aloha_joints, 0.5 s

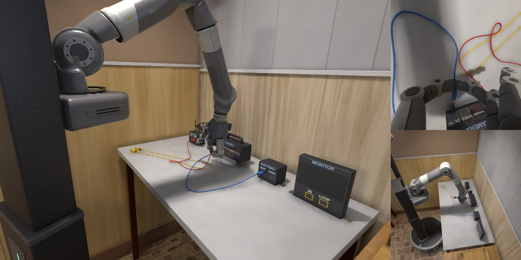R joints 27 51 1 106 18 30 -112, 537 -171 90, 6 20 -98, 57 80 20, 0, tips 0 -13 159, 30 107 171, 0 8 161, -30 96 176. Torso joints 933. Base. Camera -277 -614 462, 80 53 -27, 56 -83 2
[0.467, 0.897, 0.014, 1.858, 0.315, 0.532, -1.957, 0.00, 0.000, -0.013, 0.159, 0.030, 0.107, 0.171, 0.000, 0.008, 0.161, -0.030, 0.096, 0.176, 0.933, 0.000, 0.000, 0.000]

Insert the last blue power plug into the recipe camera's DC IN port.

[0.532, 1.069, 0.036, 1.535, 0.133, 0.757, -2.197, 0.00, 0.000, -0.005, 0.154, 0.030, 0.109, 0.170, 0.000, -0.005, 0.153, -0.030, 0.095, 0.176, 0.933, 0.000, 0.000, 0.000]
